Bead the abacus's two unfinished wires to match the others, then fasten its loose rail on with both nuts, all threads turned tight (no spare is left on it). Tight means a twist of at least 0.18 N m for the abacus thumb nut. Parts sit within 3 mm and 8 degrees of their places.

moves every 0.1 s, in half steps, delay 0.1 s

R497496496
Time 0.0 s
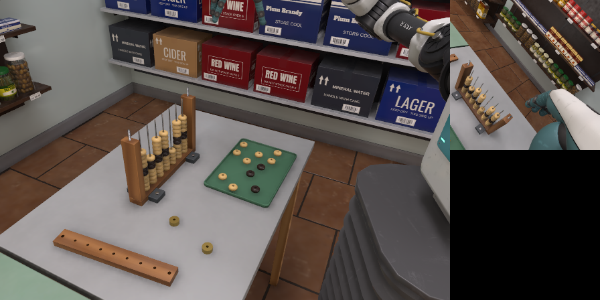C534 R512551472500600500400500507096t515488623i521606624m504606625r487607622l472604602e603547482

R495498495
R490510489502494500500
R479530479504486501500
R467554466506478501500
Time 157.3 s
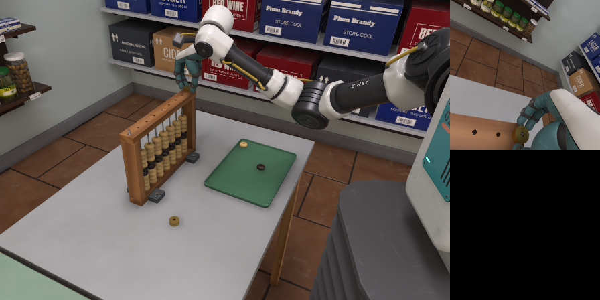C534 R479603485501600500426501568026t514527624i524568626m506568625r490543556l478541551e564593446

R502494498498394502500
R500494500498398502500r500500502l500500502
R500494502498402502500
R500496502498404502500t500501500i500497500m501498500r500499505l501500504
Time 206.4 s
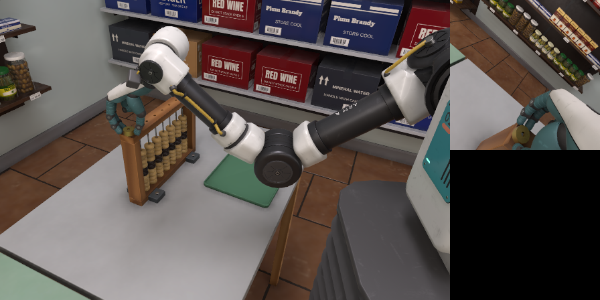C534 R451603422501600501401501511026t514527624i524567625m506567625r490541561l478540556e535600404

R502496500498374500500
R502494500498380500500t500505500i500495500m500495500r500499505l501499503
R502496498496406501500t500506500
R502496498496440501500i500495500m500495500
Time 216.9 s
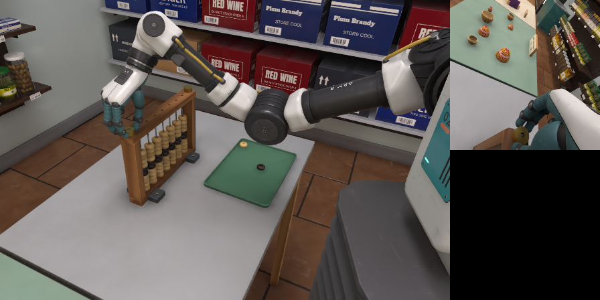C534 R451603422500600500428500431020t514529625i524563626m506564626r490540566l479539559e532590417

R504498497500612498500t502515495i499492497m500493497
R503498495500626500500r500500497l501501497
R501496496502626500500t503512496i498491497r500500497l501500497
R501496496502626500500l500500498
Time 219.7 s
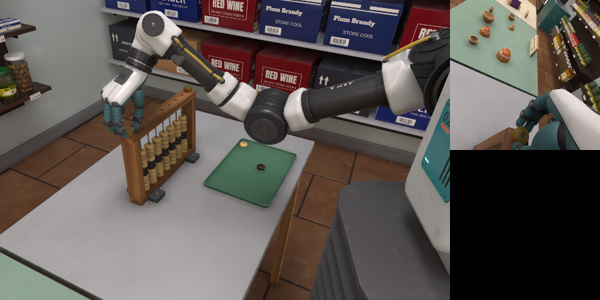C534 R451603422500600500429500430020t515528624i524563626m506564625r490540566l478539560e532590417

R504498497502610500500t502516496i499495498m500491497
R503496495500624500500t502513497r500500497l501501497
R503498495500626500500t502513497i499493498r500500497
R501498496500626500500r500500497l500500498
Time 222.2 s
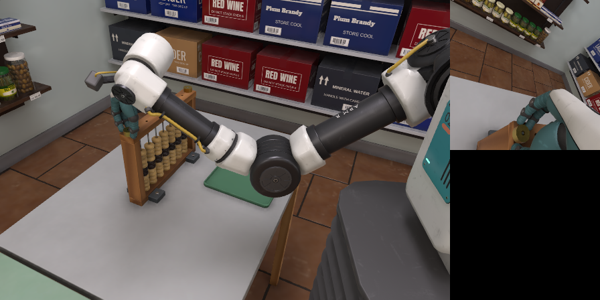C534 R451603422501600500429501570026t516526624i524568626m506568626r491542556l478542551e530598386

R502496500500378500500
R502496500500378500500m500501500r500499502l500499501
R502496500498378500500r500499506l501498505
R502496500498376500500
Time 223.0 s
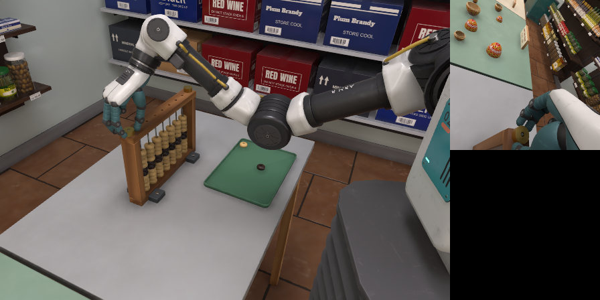C534 R451603422500600501430500429021t515528624i524564626m506565625r490540566l479539559e532591416

R504498497500510500500t500503499i499498499m500499499
R504498499500556498500t501509498i499496498m500496498r500500498l500501498
R504498497500594498500t501512496i498494497m500494497r500500497l501500497
R504498497500618500500t502509498i499495499m500495498l501501497
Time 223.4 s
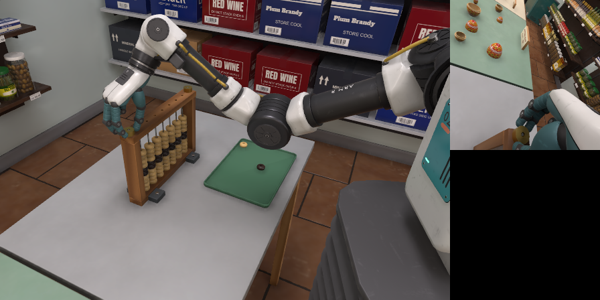C534 R451603422501600500421501439019t514530624i524563625m506564625r490541565l478539559e532591416

R503498495502626500500i499494499m500494498r500500497l501501497
R501496496502626500500t502510498i499493498r500500497
R501496496502626500500t502511497i498492497m500493497l500500498
R501498496502626500500r500500497l500500498
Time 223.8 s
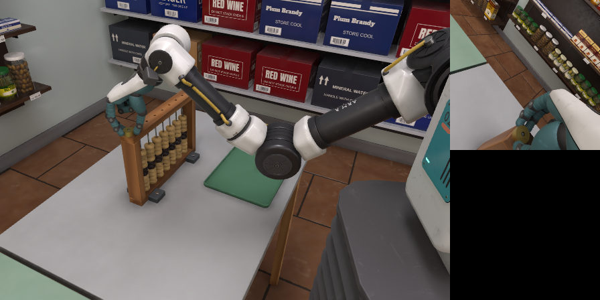C534 R451603422500600499404500527018t514530624i524563625m506564625r490541561l479540555e535602398

R503496495502626498500l500500498
R503496495502626498500i499493498r500501497l500501498
R501496496502624498500t502510497i499493498
R501494496504604497500t501505499i499497499m500497499r500500499
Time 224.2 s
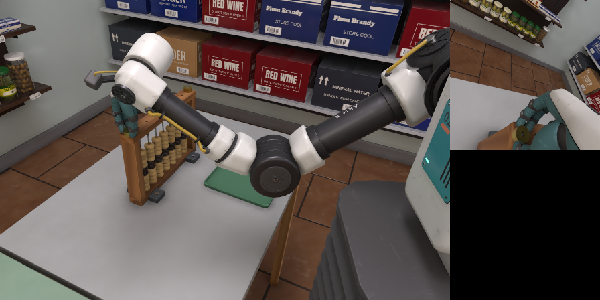C534 R451603422499600499446501584018t514531624i524563625m506564625r490541558l478541553e531598386

R503494495502574498500t500499500i499500500m500501500r500499501l500499501
R503494495502530498500t500497500i500503500m500503500
R503494495500490500500t500497500r500500501
R504496497500444500500
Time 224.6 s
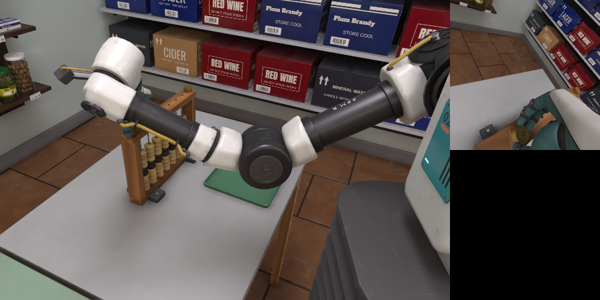C534 R450603422500600500484500599023t514528624i524566625m507567625r490540559l478540553e525590382

R504496499498406500500
R504496499500382500500
R502496500500374500500
R502496500500374502500
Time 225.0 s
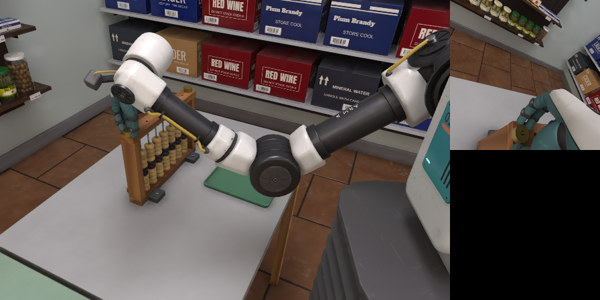C534 R451603422501600500423501564025t514527624i524567625m507568625r490541559l478540553e532600389

R502496500500374502500
R502496500500374502500i500501500r500500501l501500501
R502496498498374500500t500499500r500500503l501499502
R502494500498374500500r500500504l501498503
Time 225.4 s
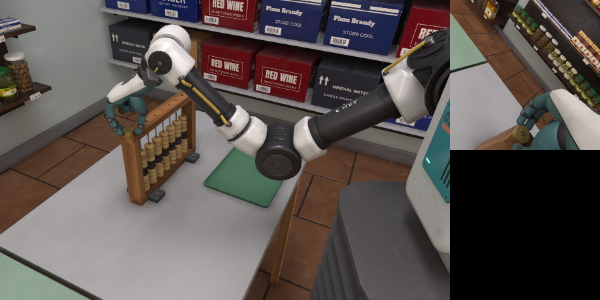C534 R451603422500600501400500496025t514527624i524567625m507568625r490540560l479540554e536601402

R502494500498374500500t501501500i500498500m500498500r500500506l500499505
R502496500498396500500t501504500i500495500m500496500
R502496498498426500500m500496500
R504498497498472500500t500503500i500495500m500495500
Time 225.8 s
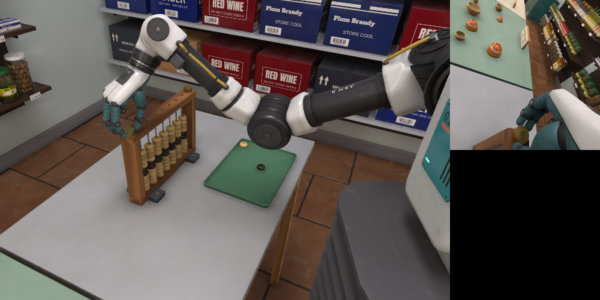C534 R451603422500600501433500426021t515528624i524564626m506565625r490540566l478539559e531589417

R504496497498512500500t500501500i499499500m500499500
R504498497500558498500t500507498i499497499m500498499r500500498l501501499
R504498497500594498500t501513497i499495498m500495498r500500497l501500497
R504498497502618500500t502513496i499494498m499493497l501500497
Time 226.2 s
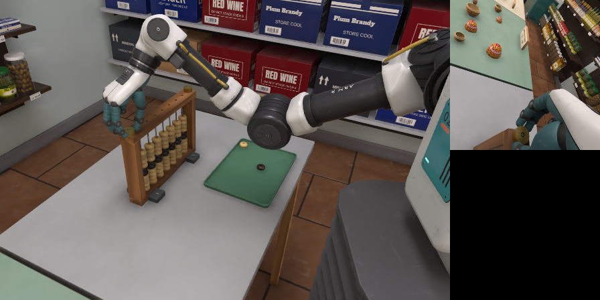C534 R451603422501600500420500440019t514529624i524563626m507565625r490540565l479539559e532591416

R501498496502624500500t502513497i499492498m499492497r500500497l501500497
R501498496502626500500r500500497
R501498496500626500500r500500497l500500498
R501498496502626500500r500500497l500500498
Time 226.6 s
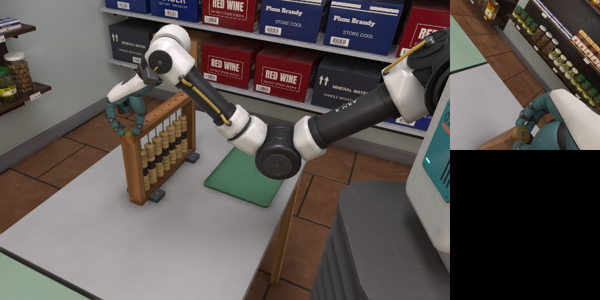C534 R451603422500600499404500527018t514531624i524563626m506564625r490540561l479539555e535602398

R501498496502626498500
R501498496502626498500r500501497l500501498
R501496496502624498500
R503496495502604498500
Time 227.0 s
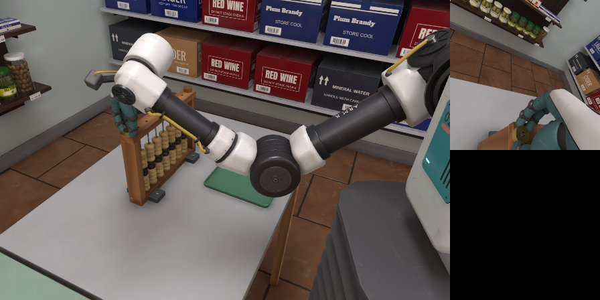C534 R450603422499600499447500584018t514531624i525563626m506564625r490541558l479540553e531598386

R503496495502574498500r499501498l500501499
R504496497502542498500
hold
Rr500502499l500501499
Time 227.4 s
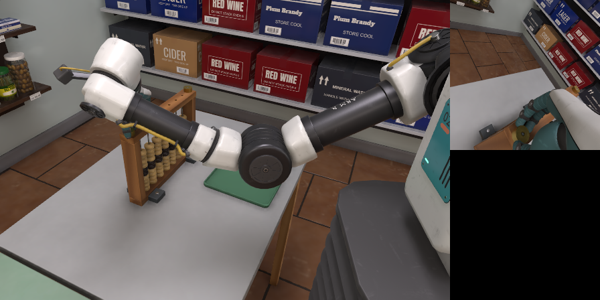C534 R450603422500600500490500599018t515531624i525563626m506564625r490542556l478541551e524590382

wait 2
Rt501508498i499495499m500495499
R503494495498496500500t500502500i500499500m500499500r500499500
R503494495498482500500t500498500i500501500m500502500
R504496497498464500500t500496500i500503500m500503500
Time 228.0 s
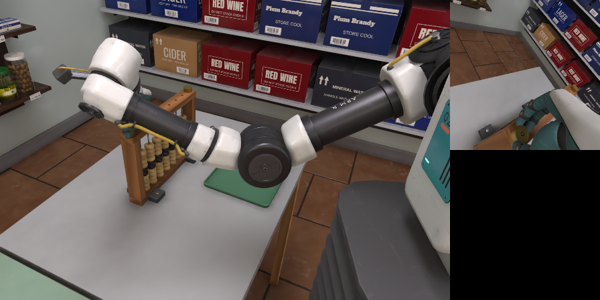C534 R450603422500600500489500599019t515530624i525564626m506565626r490543556l478542551e524590382

R502496498500434500500i500503499m500503499
R502498498500406500500t500497500
R502496498500392500500
R504496501500388500500i499502500r500499502l500499501
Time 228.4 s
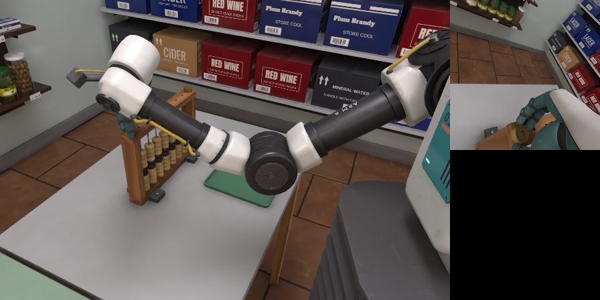C534 R451603422500600499453501588026t515527624i525567625m506568625r490542556l478542551e529596384

R502496500500388500500i499501500r500498506l501498505
R502498500500386502500r500499505l500498504
R502496500498386502500l500500505
R504496499498388500500t500499500r500500502l500499504
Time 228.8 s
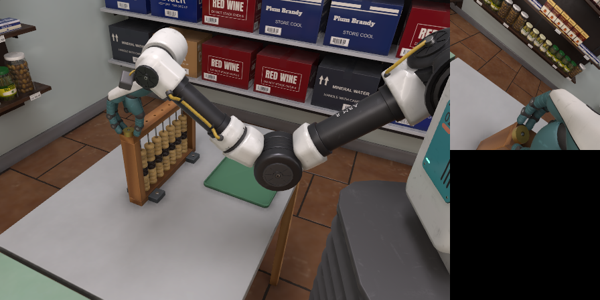C534 R451603422501600500405500533027t515526624i524569625m506569625r490541561l478540554e534601396

R502494500498388500500r500500502l501499504
R502494498498392500500r500500502
R502496500498414500500r500500502
R502496498498440500500r500500502
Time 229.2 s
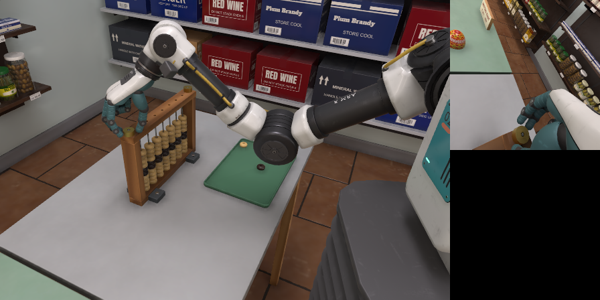C534 R451603422500600501412501453028t515525624i524569625m506569625r490541563l479539559e534594415

R502496498498468500500r500500502
hold
R504496499
hold
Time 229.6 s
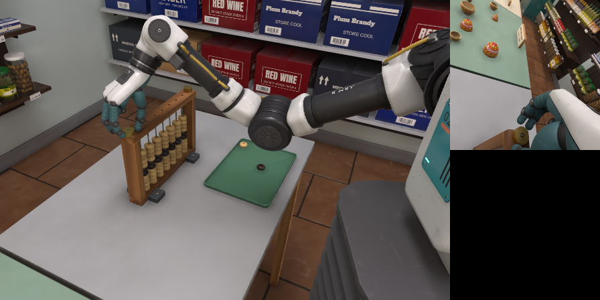C534 R451603422500600500423500436028t515525624i524569625m506569625r490541565l479539559e533592416

hold
R502498500t500503500i499499500m500499500
R502500500t501508498i499496499m500497499r500500499l500501499
Rt500510500i500490500m500490500r500500501l500500501
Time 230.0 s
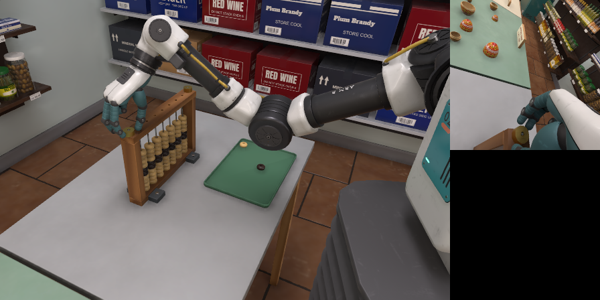C534 R451603423500600500423500436026t515527624i524568625m506568625r490541565l479539559e533592416

Rt500503500l500500501
Rt500502500i500500499m500501500r500500501
Rt501513495i498497497m500498497r500500497l501500498
Rt503523491i498493496m500493495
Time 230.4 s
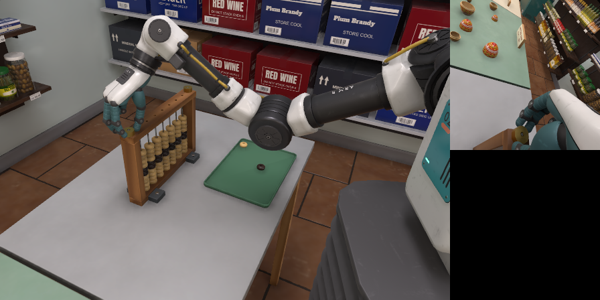C534 R451603423500600500423500436019t515531624i524565625m506565625r490541565l479539560e533592417

R504496497500502500500t502518494i499492498m500493497r500500497l501500497
R501496496500516500500t502518494i499489498m500490497r500500497l501500497
R501496496500532500500i498489497
R501496496500542500500t502519494i498489497r500500497l500500498
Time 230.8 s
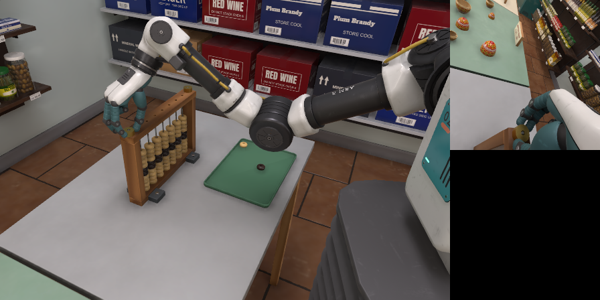C534 R451603423500600499419500441017t515532623i524564625m506565625r490541562l479539556e534592416

R502496498502544500500r500500497l500500498
R502496498502542500500
R502496498502542500500t503520493r500501497l500501498
R502498498500544500500
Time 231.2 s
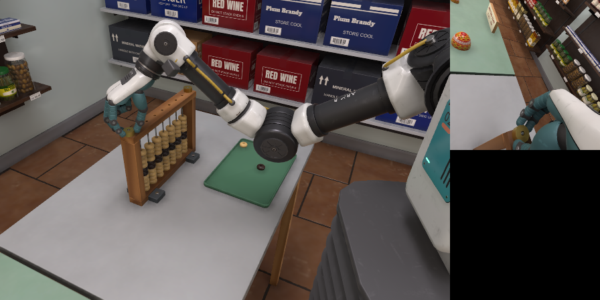C534 R451603423500600500406500467017t515532624i524564625m506564625r491540559l479539554e536597413

R502498498500544500500
R502496498500544500500m500490496r499501499l500501499
R502496498502542500500t503521492
R502498498502542500500t503522492i498489497r499501499l500501499
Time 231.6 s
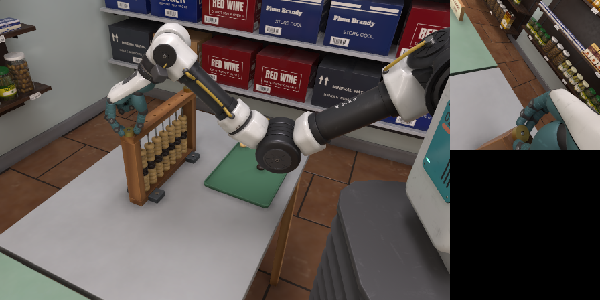C534 R451603423500600499400500495017t515532624i524564625m506564625r490542557l479541552e536600407

R502496498502544500500r500501499l500501499
R502496498500544500500t504523491i498489496m499489495
R502498498500544500500
R502498498502542500500
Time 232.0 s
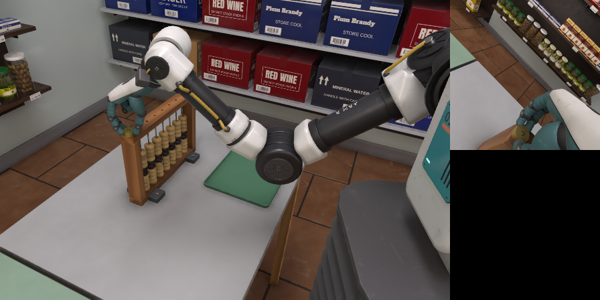C534 R451603422500600499404500527017t514532624i524564625m506564625r490543556l478542551e535602398

R502496498502544498500
R502496498502544498500
R502496498500544500500
R502496500500544500500
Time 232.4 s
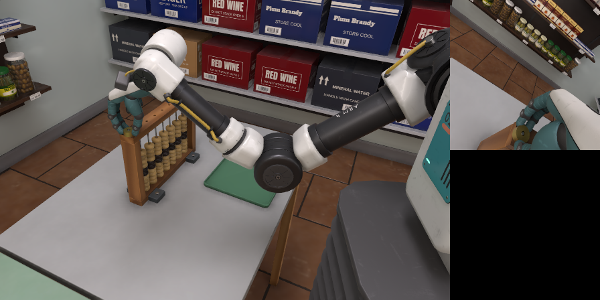C534 R451603422500600500414501551017t513532624i524563625m506565625r490543556l478542551e534601393

R502496500500544500500t508523491
R502496500502544500500
R502496500502542500500
R502496500502534500500
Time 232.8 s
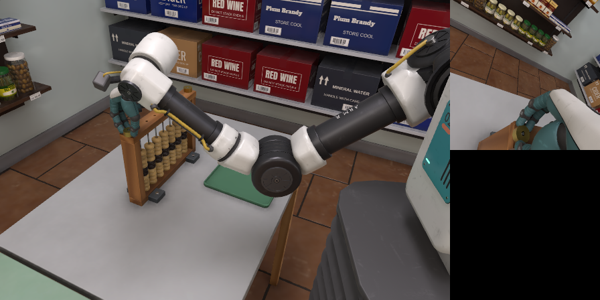C534 R451603422500600499431500573017t512532623i524563624m506565625r490543556l478542551e532600388

R502496498500492500500t510523491m499488495
R504496499
Rt512523491m499487495
hold
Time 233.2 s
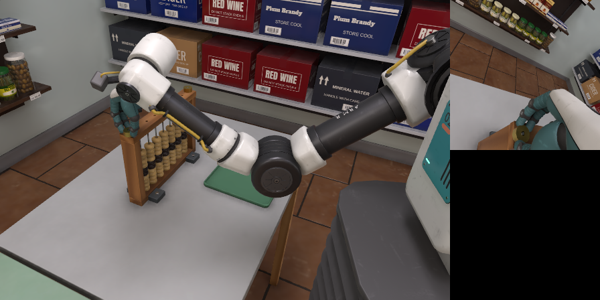C534 R451603422500600499431500573017t513532623i524563624m506565625r490543556l478542551e531599387

R502496498
Rt507517495i498492498m500492497
R502494498t502505499i499498499m500497499
R502492498t500499500i500501500m500501500
Rt500497500i500503500m500503500
R502494498502498500500t501497500i500503500m500503500
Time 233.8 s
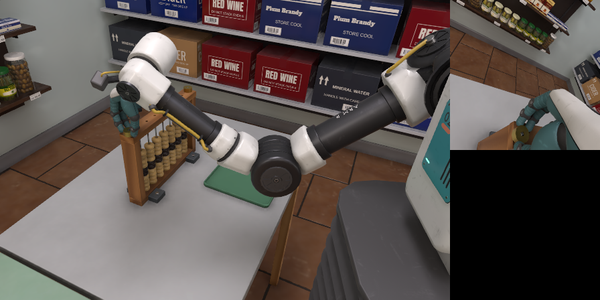C534 R451603422500600499431500573021t513529624i525565625m506566625r490543556l478542551e531599387

R502496498502484500500
R502496498500472500500t501498500m500500499
R504498497500474500500t501498500m500499500r500497503l500500503
R502496498500482502500t501498500i499501500m500500501r500498506l500499504
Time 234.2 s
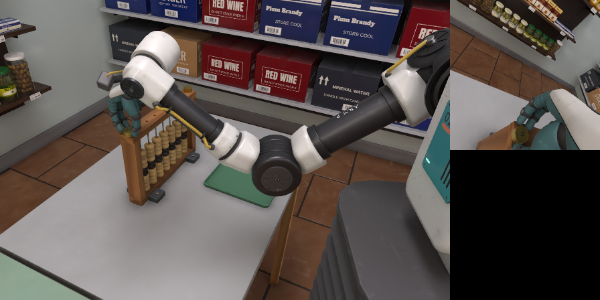C534 R451603422500600500423500564025t514527624i525567625m506568624r490543556l478542551e532600388

R502496498500478500500i499501501m500501501r500499505l501498506
R502494498500472500500t501499500r500500503l501499503
R504496497500476500500r500500502l500500502
Rr500500502l500500502
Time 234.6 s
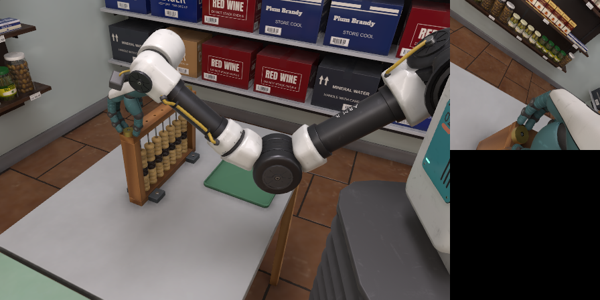C534 R451603422500600500414500551028t515526624i524568626m506568625r490540562l479540557e533601391

Rr500500502
Rr500500502
Rm500499500r500500503l501499501
R502498498r500500502
R502502500i500498500
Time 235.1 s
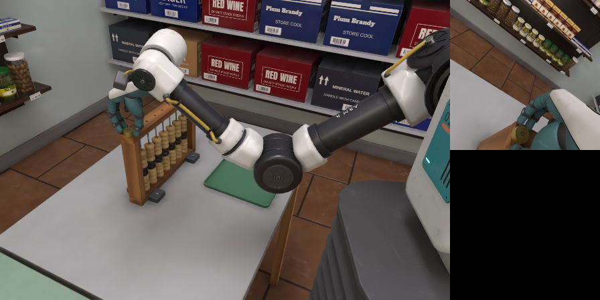C534 R451603422500600500413500549028t515525624i524568626m506568625r490540565l479539559e533601392

Rt500510501i500494500m500495500
hold
Rt500504500i500494500m500495500
Rt500506498i499495499m500497499
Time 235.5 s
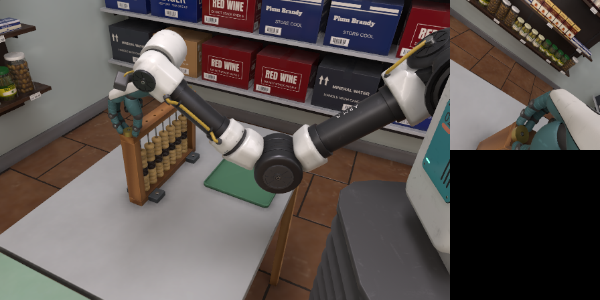C534 R451603422500600500413500549020t515530626i524565626m506565626r490540566l479539559e534601392

Rt501518493i499490496m500492496r500500498l500500498
Rt503528489i498486495m500487494r500500497
R501498496500510500500t503531487i498485494m499487494l501500497
R501498496500526500500m499487494r500500497
R501498496500538500500t503529488i497485495r500500497l501501498
